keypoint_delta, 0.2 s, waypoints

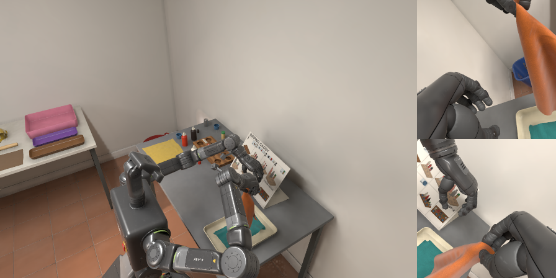R 149 883 834, 13 98 11, 76 -17 62, 0, tips 16 47 121, 21 58 125, 4 54 123, -13 52 121, -27 54 109. L 198 966 983, 17 97 -15, -72 23 66, 31, tips 15 -24 124, 21 -70 125, 4 -70 126, -13 -71 122, -28 -72 109. Base. Camera 1281, -1 58 81, 100 2 0

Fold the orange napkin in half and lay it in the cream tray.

R501500500499500500499500500t500505498i499490496m500499500r500500500l500500500 L499500500505499497499501503t500500500i500500500m500500500r500500500l500500500 B500500500
